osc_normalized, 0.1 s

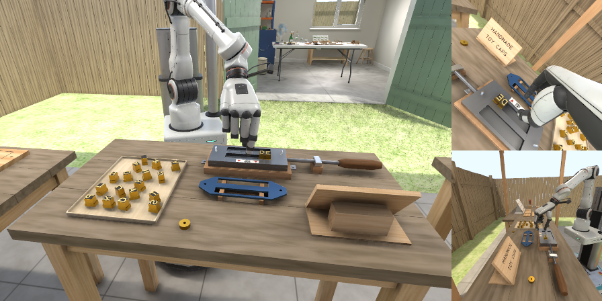R 596 158 949, 5 -1 -100, 99 -10 5, 20, tips 21 38 177, 21 95 178, 9 62 98, -14 57 87, -31 56 78. Base. Camera 1246 -40 1294, -86 17 -47, 20 98 -1

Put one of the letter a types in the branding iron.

[0.012, -0.069, 0.000, -0.001, 0.004, 0.083, 0.68, 0.000, 0.000, 0.000, 0.000, 0.000, 0.000, 0.001, 0.002, 0.006, 0.001, 0.000, 0.013, 0.000, 0.000, 0.000, 0.000, 0.000, 0.000]
